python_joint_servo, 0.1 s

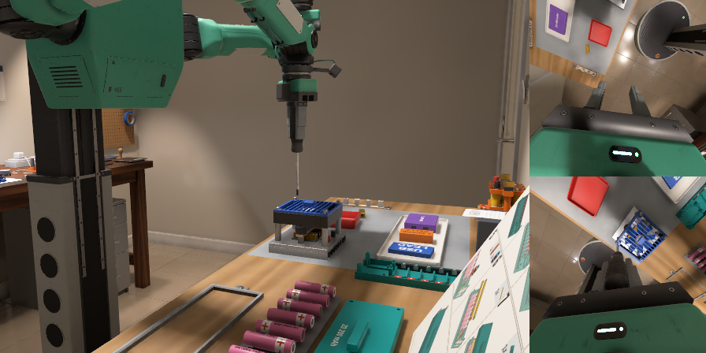R joints 98 1 -106 94 -83 74 -138, 483 122 248, -1 0 -100, 75 -66 -1, 29. L joints 99 73 -74 129 108 -107 -15, 405 337 441, 0 -1 -100, -96 -28 0, 45. Torso joints 789. Base. Camera 877 -852 309, -43 89 -15, 90 44 -1
right.servo_j([1.707, 0.015, -1.845, 1.642, -1.444, 1.291, -2.402])
right.gripper.move(0.029)
left.servo_j([1.732, 1.277, -1.292, 2.250, 1.891, -1.865, -0.263])
left.gripper.move(0.045)
torso.move(0.789)
base.move(0.000, 0.000, 0.000)

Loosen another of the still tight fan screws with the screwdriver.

right.servo_j([1.732, 0.013, -1.859, 1.642, -1.417, 1.276, -2.122])
right.gripper.move(0.000)
left.servo_j([1.733, 1.277, -1.292, 2.249, 1.892, -1.866, -0.264])
